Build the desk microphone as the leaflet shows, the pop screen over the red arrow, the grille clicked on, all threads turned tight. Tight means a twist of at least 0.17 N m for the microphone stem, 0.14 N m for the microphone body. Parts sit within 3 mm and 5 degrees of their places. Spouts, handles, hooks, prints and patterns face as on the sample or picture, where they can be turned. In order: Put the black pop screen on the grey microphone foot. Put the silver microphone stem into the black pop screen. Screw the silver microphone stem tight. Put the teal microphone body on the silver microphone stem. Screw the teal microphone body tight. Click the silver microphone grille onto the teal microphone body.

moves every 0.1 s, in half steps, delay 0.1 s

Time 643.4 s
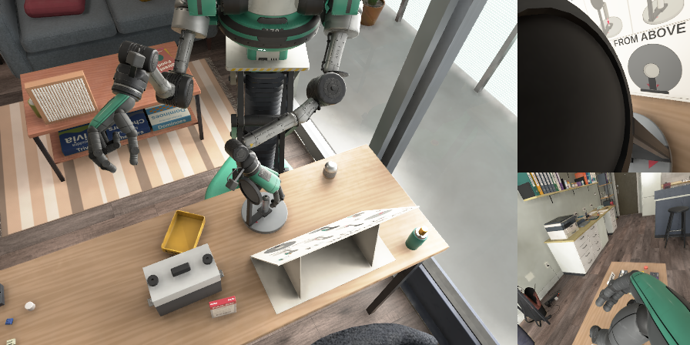C554 R442658371534566433411500455028t515526625i524567626m507568626r490540566l479539559e451694468 L521760415500600500403500526033t515477625i524429625m506429625r490460566l479461559e563693473

hold
hold
Lt500498500i500501500m500501500
Lt500494500i500505500m500505500
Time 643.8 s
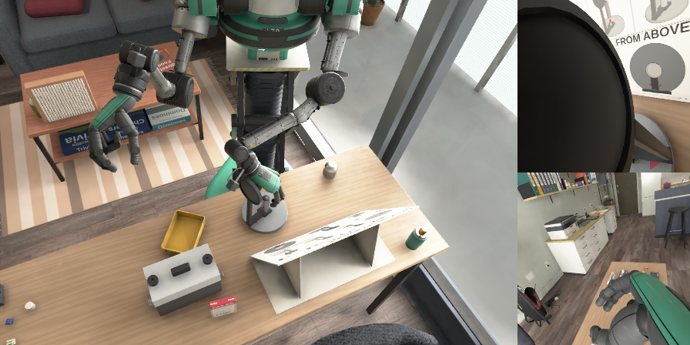C554 R442658371534566433411500455028t515526625i524567626m507568626r490540566l479539559e451694468 L521760415500600500403500526033t515477625i524429625m506429625r490460566l479461559e562693473

Lt500494500
Lt500494500i500505500m500505500
Lt500495500i500505500m500505500
Lt500500499i500505500m500505500
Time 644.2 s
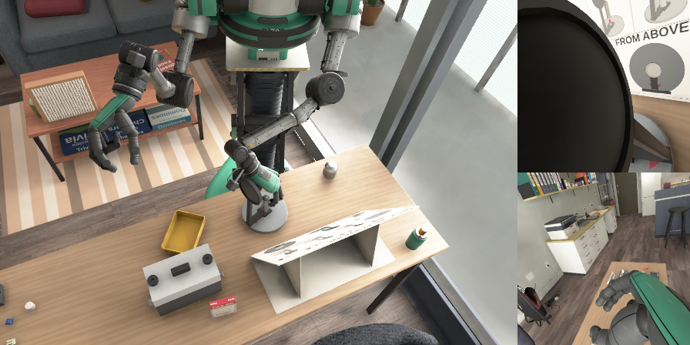C554 R442658371534566433411500455028t515526625i524567626m507568626r490540566l479539559e451694468 L521760415500600500403500526022t515472625i524435625m506435625r490460566l479461559e562693473

Li500505500m500505500
Lt500493498i500502499m500501499
Lt501487497i499502498m500502498r500500498l500500498
Lt501484496i499503498m500504497r500500497
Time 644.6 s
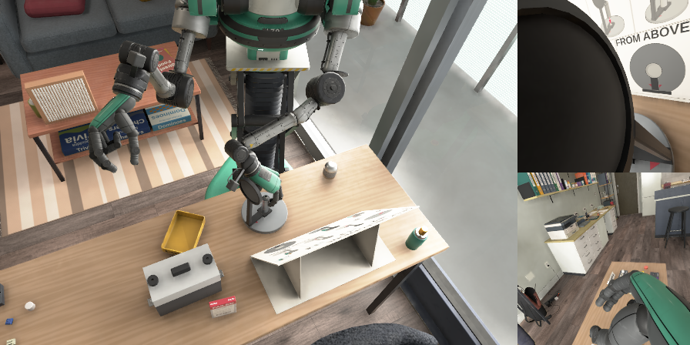C554 R442658371534566433411500455028t515526625i524567626m507568626r490540566l479539559e451694468 L521760415500600500403500526019t515472624i524438625m506437626r490460566l479461559e562693473

Lt501486497i499505499r500500497l501500497
L502498499498530501500i499506499r500500497e539498489
L502496499498572501500t501488497r500500497l501499498
L504498498498602501500m500506498r500500497l500500498
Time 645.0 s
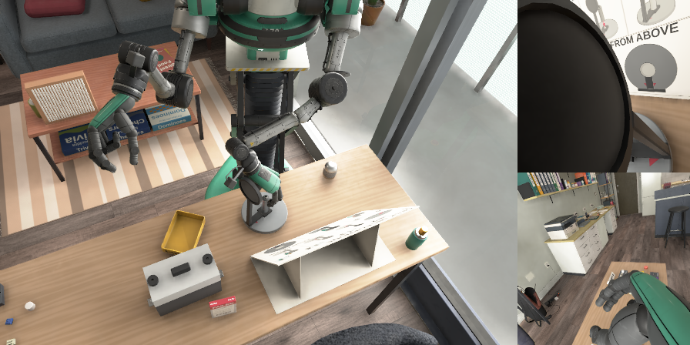C554 R442658371534566433411500455028t515526625i524567626m507568626r490540566l479539559e451694468 L521760415500600500408500539018t515470624i524437625m506436625r490460562l479460556e564693472

L504498498500612500500e611484487
L504496498500612500500r500500497l500500498
L503496497498612501500e605464494
L501498497498612501500
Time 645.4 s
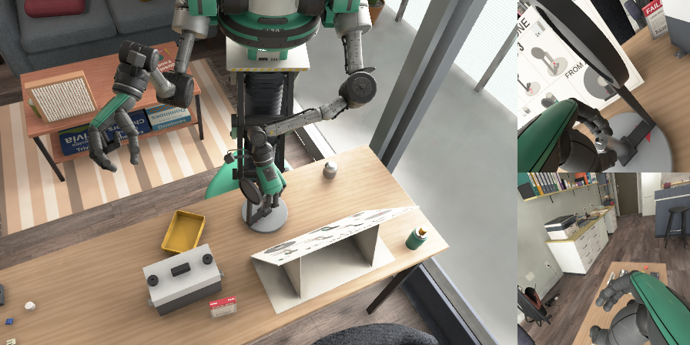C554 R442658371534566433411500455028t515526625i524567626m507568626r490540566l479539559e451694468 L521760415500600500460500592018t516470625i524437625m506437625r490460559l479460553e585691470

L501498497498612501500r500499498l500499498e584454498
L501498497501612502500
L501498497501612502500e552440490
L500498500501596502500r499499499l500499499
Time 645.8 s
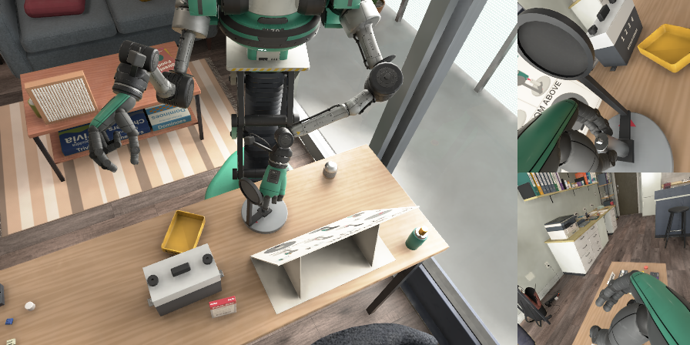C554 R442658371534566433411500455028t515526625i524567626m507568626r490540566l479539559e451694468 L522761415501600501536499593018t516470625i524437625m506437625r490459557l478459551e602682470

L500498500499572503500
L498500501501558502500
L498500501501554502500r500498499e481444473
L498500501501550502500
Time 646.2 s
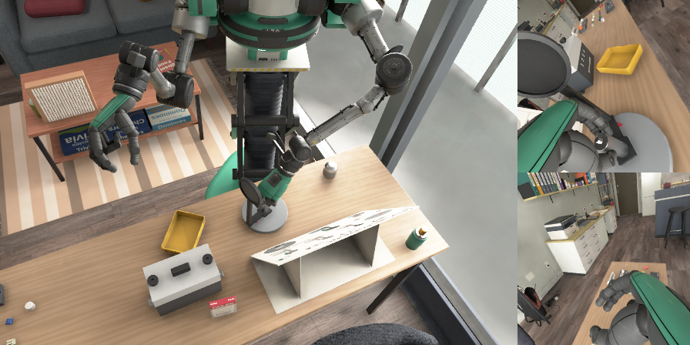C554 R442658371534566433411500455028t515526625i524567626m507568626r490540566l479539559e451694468 L522760415501600500577499564018t516470624i524437625m506437625r490458556l478458551e605672466

L500500500500546500500
L497498499500546500500e499530509
L497498499499546503500e506560521
L499498498499546503500e500564522
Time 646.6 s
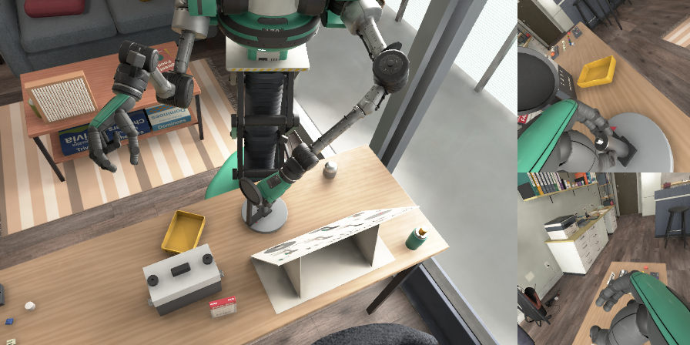C554 R442658371534566433411500455028t515526625i524567626m507568626r490540566l479539559e451694468 L522760414501600500593499536018t516471625i524437625m506438625r490457555l478458551e602668464

L499498498500558500500e477564518
L499498498500580500500t498487496m500504498
L497498499501598502500
L497500499499604503500
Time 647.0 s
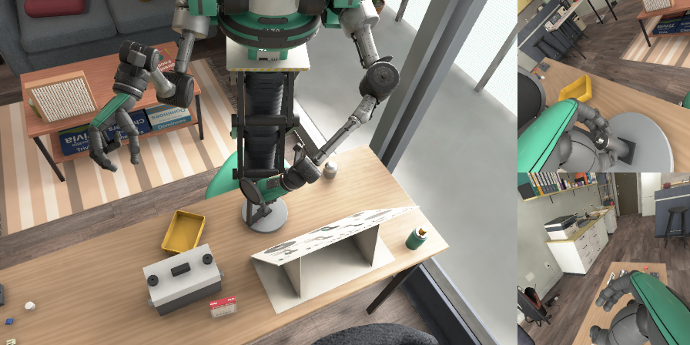C554 R442658371534566433411500455028t515526625i524567626m507568626r490540566l479539559e451694468 L522761414501600500599499490018t516470624i524437626m507437625r490457555l478458551e598680467

L497498499501592502500
L496498500501554502500
L496498502500520500500
L498498501
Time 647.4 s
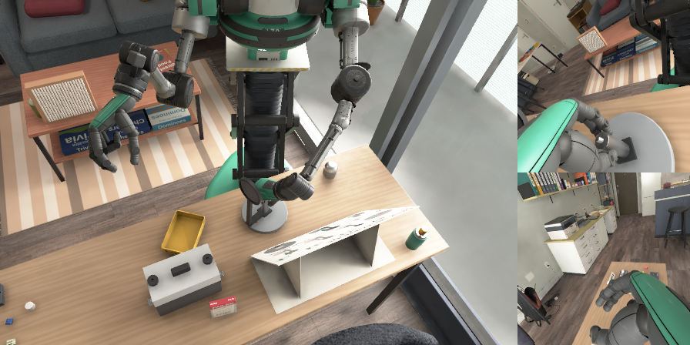C554 R442658371534566433411500455028t515526625i524567626m507568626r490540566l479539559e451694468 L521761414499600500582500443018t516470624i524437626m507437625r490457555l478458551e577681464

hold
L500500500500500500500
hold
hold
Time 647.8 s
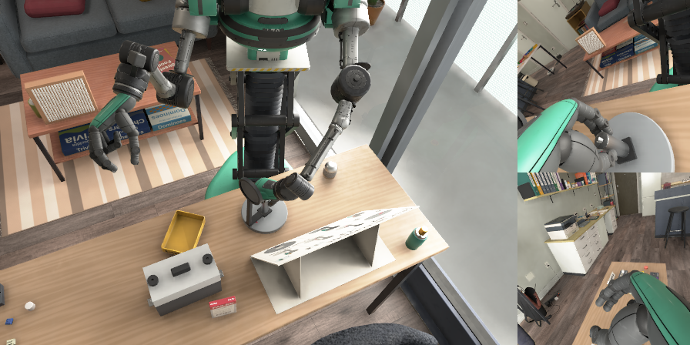C554 R442658371534566433411500455028t515526625i524567626m507568626r490540566l479539559e451694468 L522761414499600500581500442018t516470624i524437626m507437625r490457555l478458551e577681464

Lt497488497i499506498
Lt498491498i499505498m500503499
L496498502501496497500t499497500i500502500m500501500
L496498500501488497500t500501500i500499500m500499500
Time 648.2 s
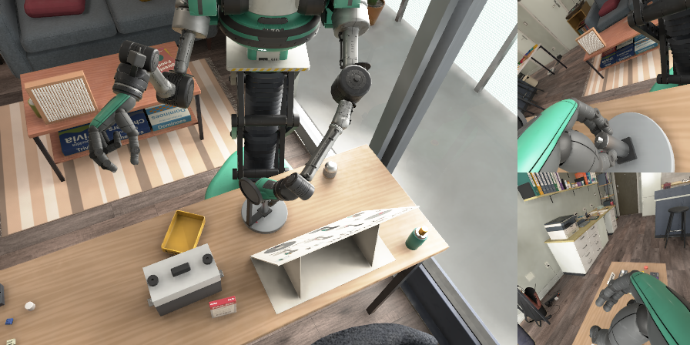C554 R442658371534566433411500455028t515526625i524567626m507568626r490540566l479539559e451694468 L522760414499600500582500442018t516470624i524437625m507437625r490457555l478458551e577682464

L497498499501456497500t500501500i500498500
L500500500499420498500t500501499i500498500m500498500
L503498503500402500500t500501499i500497500m500497500e619498523
L503498503500402500500t500504499i500494500m500494500r500501501l500501501
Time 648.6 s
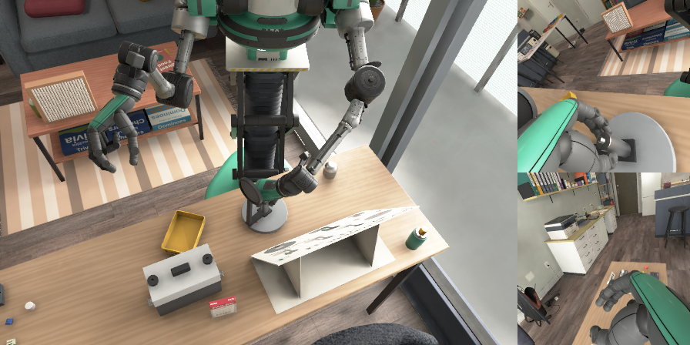C554 R442658371534566433411500455028t515526625i524567626m507568626r490540566l479539559e451694468 L521761414501600500597499476023t516473625i524435626m507435625r490457555l478458551e588683466

L502498504500412500500t500505500r500501502
L499500503500424500500t500503500r500501505l501502505
L499500503501432502500r500501504l501501504
L500498500501436502500t499500500m500499500r500501506l501501506
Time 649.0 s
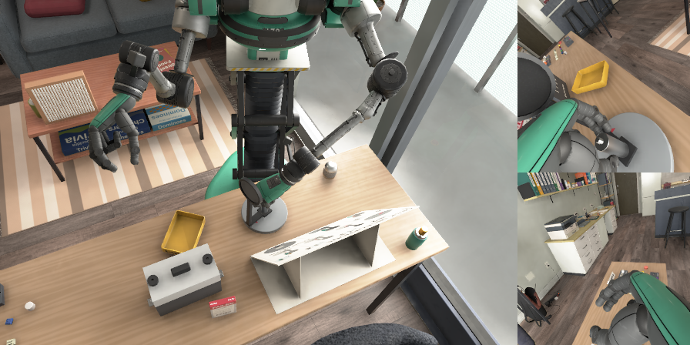C554 R442658371534566433411500455028t515526625i524567626m507568626r490540566l479539559e451694468 L521760414501600500594499534033t516477624i524429626m507430625r490458559l478460554e603679469

L501498502500436500500r500501505
L500498500500432500500r500501505l500501504
L499500498500428500500r500500502l500500502
L501500497500414500500r500500501
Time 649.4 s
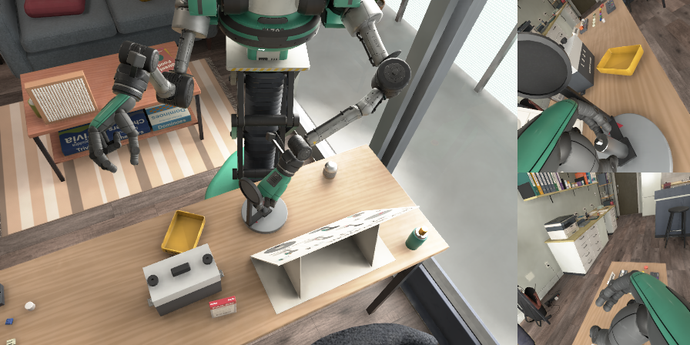C554 R442658371534566433411500455028t515526625i524567626m507568626r490540566l479539559e451694468 L521760415500600501569500572033t515477624i524429626m507429625r490460565l478461559e606679470

L501498497499400498500
L501498497499390498500
L502498499499388498500e427550506
L503500501499388498500
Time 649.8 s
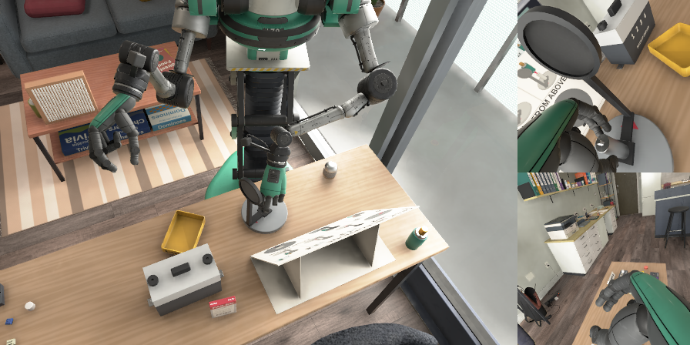C554 R442658371534566433411500455028t515526625i524567626m507568626r490540566l479539559e451694468 L521760415499600500508500600033t515477624i524429626m507429625r490460566l478461560e601691475

L500502500501388497500
L498502501502390499500e390524499
L499502503503390497500
L500502504503390497500e386486490
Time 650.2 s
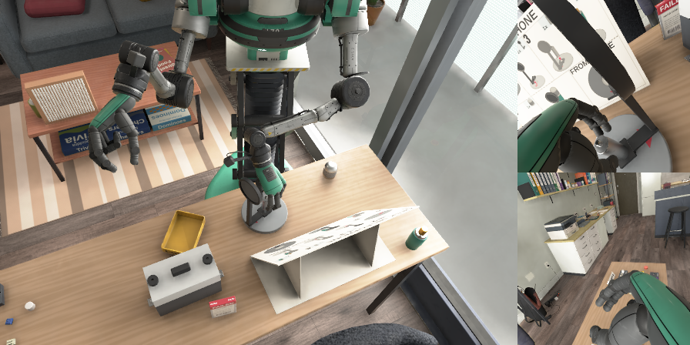C554 R442658371534566433411500455028t515526625i524567626m507568626r490540566l479539559e451694468 L521760414499600499436500577033t515477624i524429626m507429625r490460566l478461560e582698475

L499502507504394498500e392460479
L499498503501428497500
L499498503501468497500
L501500502502494499500
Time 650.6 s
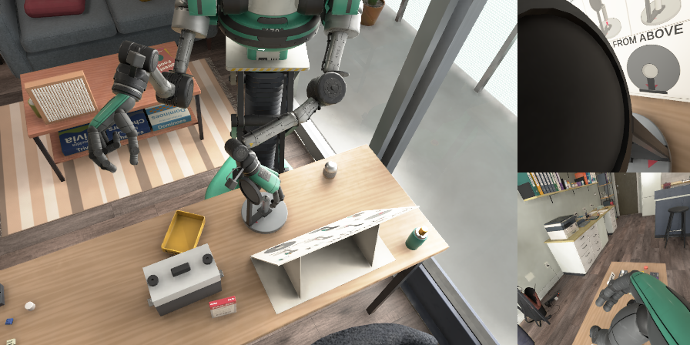C554 R442658371534566433411500455028t515526625i524567626m507568626r490540566l479539559e451694468 L521760415500600499404500527033t515477624i524429626m507429625r490460566l478461560e563693473

hold
Lt500498500i500503500m500502500
Lt500496500i500506500m500504500
Lt500496500m500504500
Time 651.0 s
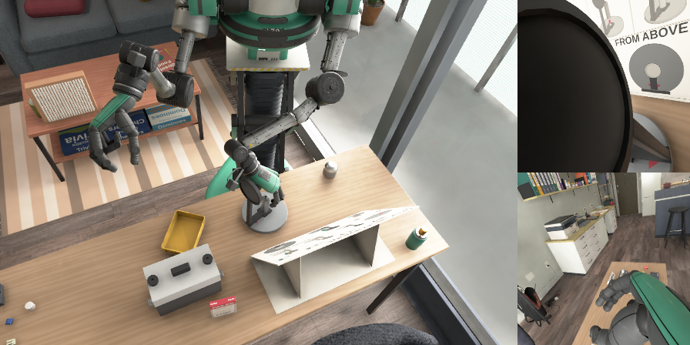C554 R442658371534566433411500455028t515526625i524567626m507568626r490540566l479539559e451694468 L521760415500600500403500526031t515476624i524431626m507430625r490460566l478461560e561693473

Lt500496500i499506500m500504500
Lt500496500i499506500m500504500
Li500506500m500504500
Lt500496500i500500499m500502500
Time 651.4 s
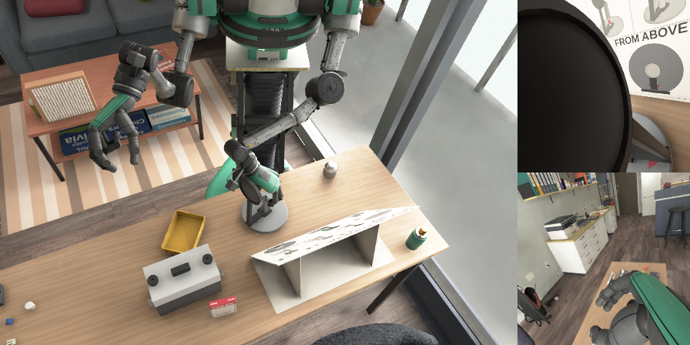C554 R442658371534566433411500455028t515526625i524567626m507568626r490540566l479539559e451694468 L521760415500600500403500526021t515472624i524437626m507435625r490460566l478461560e561693473

Lt500498500i500503499
Lt501493498i499505498m499503498r500500498l500500498
Li499506499r500500497l501500497
L501500502500504500500r500500497e509496494
L500498500500538500500m500503499r500500497l501499497e545498488
L500498500500580500500r500500497
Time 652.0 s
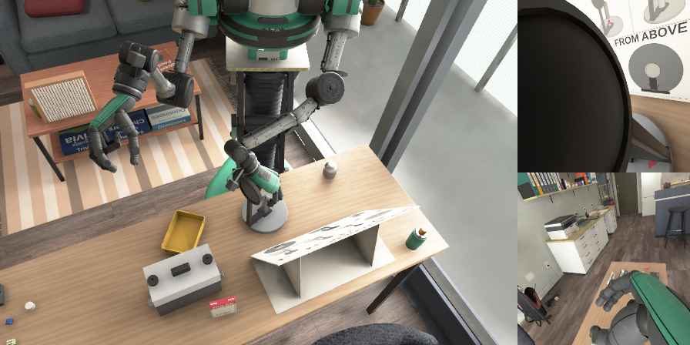C554 R442658371534566433411500455028t515526625i524567626m507568626r490540566l479539559e451694468 L521760415500600500404500527019t515470624i524438626m506436625r490460563l479461557e562693472

L501498502498604501500r500500497l500500498e609494486
L503498501499610503500t500493498r500500497l500500498
L503498501501610502500t500492498i499506498m500503499l500500498
L501498502500610500500t499490498m500503499r500499498l500499498e600466496
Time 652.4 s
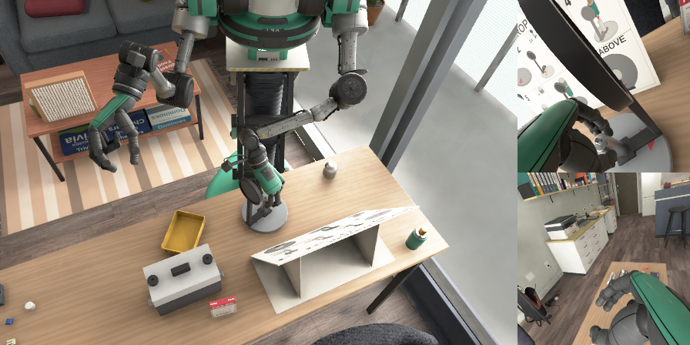C554 R442658371534566433411500455028t515526625i524567626m507568626r490540566l479539559e451694468 L521760415500600500439500579018t516471624i524438626m506436625r490460560l479460554e581691470

L502498499498610501500t499490497i499507498r500499498l500499498
L502498499499610503500e582452499
L502498499501610502500m500504499r499499499l500499499
L502498499501608502500l500499499e545440488
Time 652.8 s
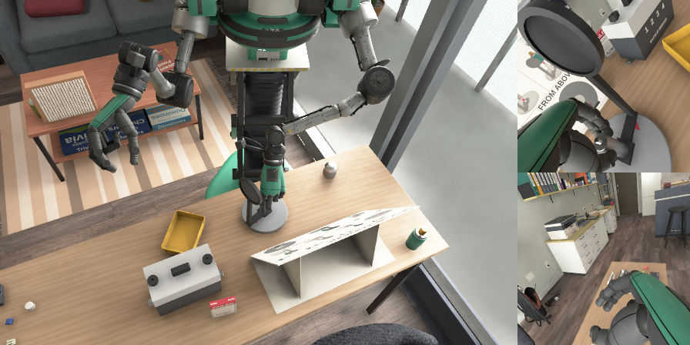C554 R442658371534566433411500455028t515526625i524567626m507568626r490540566l479539559e451694468 L521761415501600500512500599018t516470624i524438626m506436625r490459557l478459552e599684470

L502498499501590502500
L502498499501566502500r500499499
L500500500501554502500
L501500502501550502500e478444472
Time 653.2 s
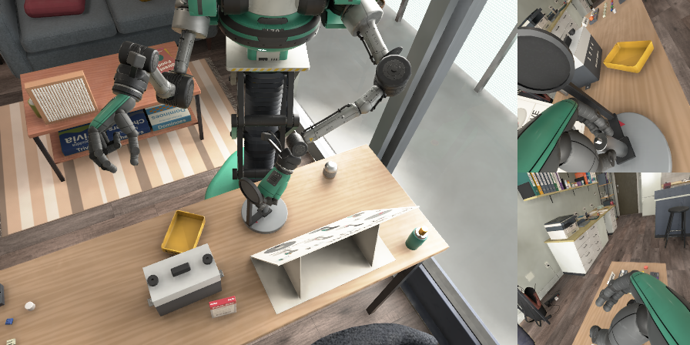C554 R442658371534566433411500455028t515526625i524567626m507568626r490540566l479539559e451694468 L521761415501600500569499572018t515469624i524438626m506436625r490458556l478458551e605673467

L500500500501548502500
L499500498500546500500t501493499r500499500e485488491
L499498498500544500500t501492498
L499498498501544502500t500494498i499505498m500502499e506560521
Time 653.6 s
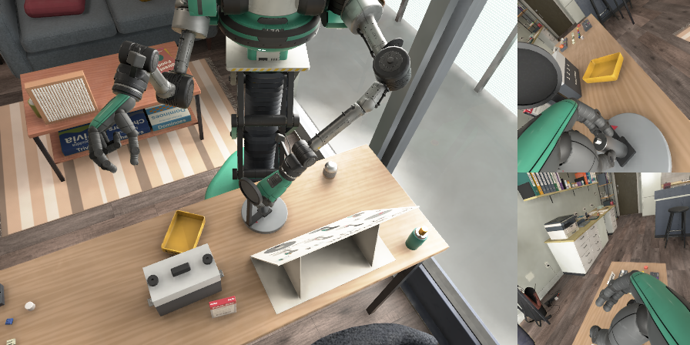C554 R442658371534566433411500455028t515526625i524567626m507568626r490540566l479539559e451694468 L522760415500600500589500545018t515470624i524439626m506436625r490457556l478458551e602665463

L501498497501546502500e501564523
L501498497498558501500t500492498e480568521
L500498496498580501500
L500498496498596501500t499491498i498506498m500503499
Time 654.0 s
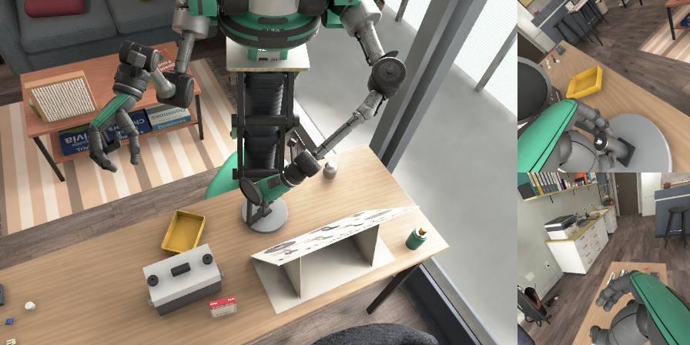C554 R442658371534566433411500455028t515526625i524567626m507568626r490540566l479539559e451694468 L522761415500600500599500513018t515471624i524439625m506436625r490457556l478458551e601678467

L498500496499602503500t499491498i498507498m500504499
L497500497499592503500
L497498499500556500500
hold
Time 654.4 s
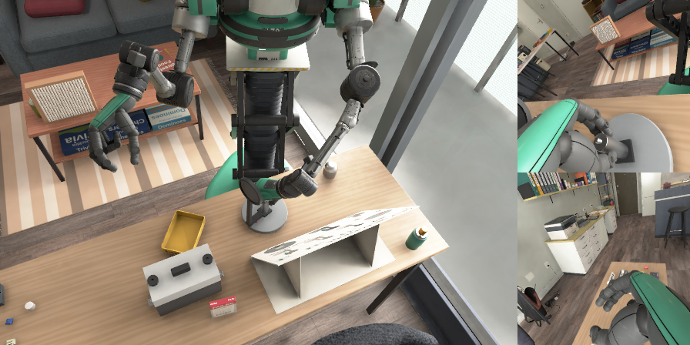C554 R442658371534566433411500455028t515526625i524567626m507568626r490540566l479539559e451694468 L522761415499600501586501450018t516470624i524438625m506437625r490457556l478458551e581682464

hold
hold
L497498497497498499500t499493498i499504499m500502499
L497498497497488499500t500498500i500501500m500501500
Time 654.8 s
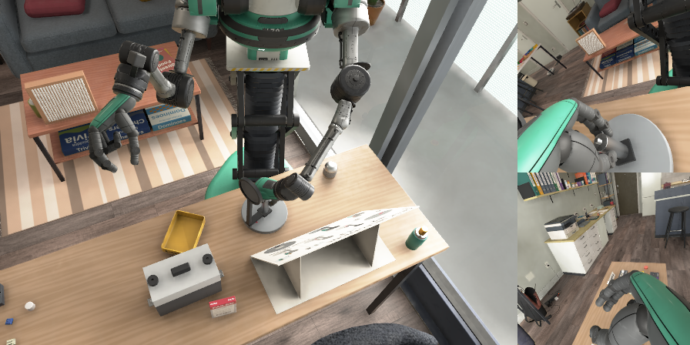C554 R442658371534566433411500455028t515526625i524567626m507568626r490540566l479539559e451694468 L522761415500600501582501442018t515471624i524439625m506437625r490457556l478458551e577681464

L498500496499454498500t500501500i500499500m500499500
L498498496499418498500t500501500i500499500m500498500e609500514
L502498499499402498500t500501500i500498500m500497500
L503498501500404500500t500502500i500498500m500497500
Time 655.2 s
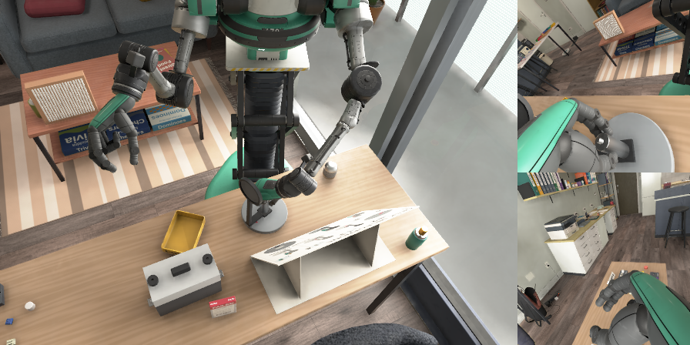C554 R442658371534566433411500455028t515526625i524567626m507568626r490540566l479539559e451694468 L521761414501600500595499468021t516473624i524437626m506436625r490457556l478458551e588682465

L501500502500410500500t500505500i500493499m500495500r500501502l500501501e568472509
L501500502500424500500t500504500i500493499r500500504l501502505
L499498503500434500500i500495500r500501504l500501503e528470499
L500498500500438500500i500499500m500498500r500503504l501501505
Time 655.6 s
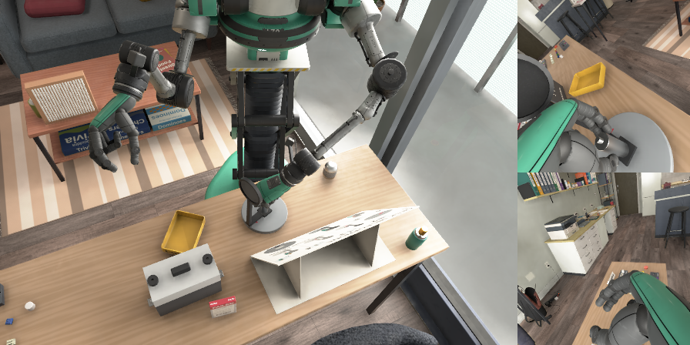C554 R442658371534566433411500455028t515526625i524567626m507568626r490540566l479539559e451694468 L522761414501600500596499530031t516477624i524431625m506431625r490458558l478459553e603677468

L500498500500436500500r500502504l500501504
L500500500500430500500t499500500r500501505
L500500500498424501500l500501502
L501498497498414501500l501500501
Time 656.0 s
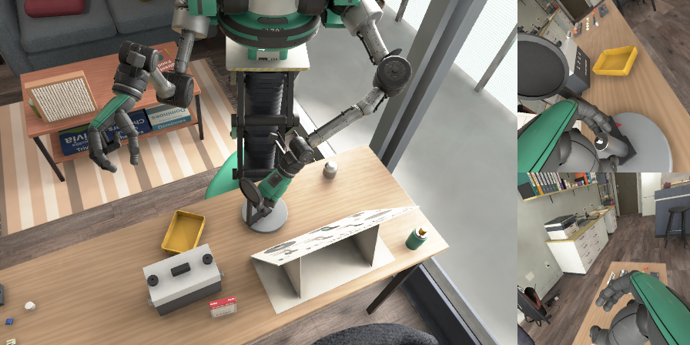C554 R442658371534566433411500455028t515526625i524567626m507568626r490540566l479539559e451694468 L522761415501600501574499568033t515477624i524429625m506429625r490460564l478461558e606677469

L502498495500400500500r500500501l501500501
L501498497499388498500e444558512
L500500500499382498500
L500500500499380498500e405542500
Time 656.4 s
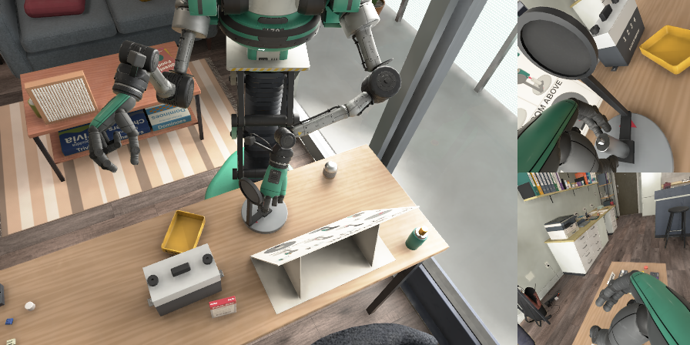C554 R442658371534566433411500455028t515526625i524567626m507568626r490540566l479539559e451694468 L522761415499600501516499599033t515477624i524429625m506429625r490460566l479461559e601689474

L500500500501380497500
L500500500501380497500
L499502503503382497500e376510503
L498502505503398497500e394486493
